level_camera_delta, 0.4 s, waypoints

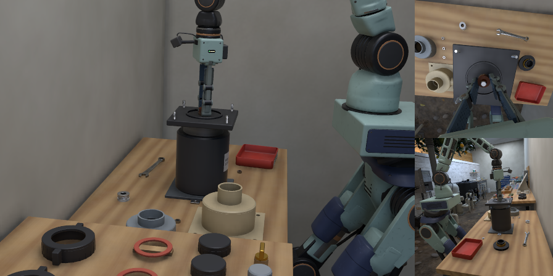R 8 332 1420, 0 100 0, -22 0 98, 31. Camera 571, 1 28 96, 100 -4 0

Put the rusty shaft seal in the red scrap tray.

R499495500500601500470
